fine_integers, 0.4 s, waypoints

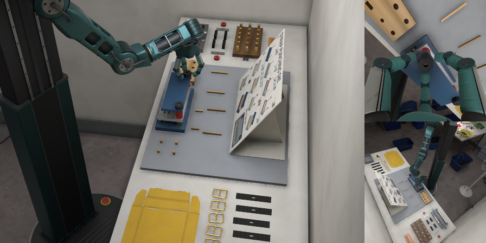R 207 460 130, 0 0 -100, 83 -56 0, 41, tips 0 -29 153, 25 15 153, -25 14 152. Base. Camera 1226 -784 1358, -47 56 -68, 77 63 -2
20740,46042,13015,27782,14662,2,4142,0,-2902,15284,2528,1459,15263,-2496,1441,15211,0,0,0

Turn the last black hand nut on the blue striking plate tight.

21014,46078,13142,23847,20508,-73,4126,0,-2899,15288,2565,1465,15273,-2538,1392,15206,-1,0,4
